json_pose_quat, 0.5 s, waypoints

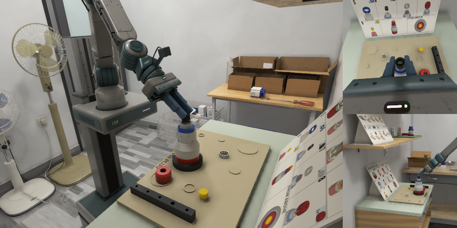R 647 -134 181, 74 10 -66, 13 -99 1, 23. Camera 980 -553 394, -63 68 -38, 75 66 -6
{"arm": {"position": [0.647, -0.134, 0.181], "rotation": [0.024, -0.910, -0.063, -0.410], "gripper": 0.023}}

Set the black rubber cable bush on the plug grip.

{"arm": {"position": [0.646, -0.134, 0.166], "gripper": 0.015}}
